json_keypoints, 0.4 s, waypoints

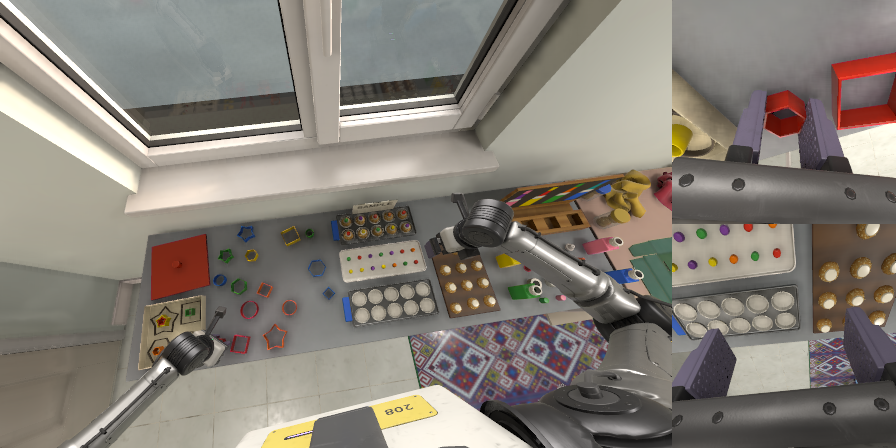R 320 -340 236, 0 0 -100, 0 -100 0, 94. L 202 367 21, 0 0 -100, -65 -76 0, 31. Head -12 69. Camera 215 -11 839, 36 -7 -93, -20 -98 0
{"right": {"points": [319.9, -339.7, 356.0, 319.9, -282.8, 235.9, 320.0, -396.8, 236.0]}, "left": {"points": [202.3, 366.8, 140.9, 185.9, 348.1, 20.8, 218.6, 386.5, 20.9]}, "head": [-0.202, 1.200]}

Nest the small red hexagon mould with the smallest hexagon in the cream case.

{"right": {"points": [319.8, -339.8, 355.8, 319.8, -282.9, 235.8, 319.8, -396.9, 235.9]}, "left": {"points": [202.6, 368.4, 156.3, 187.2, 350.8, 36.3, 218.0, 386.9, 36.4]}, "head": [-0.204, 1.200]}
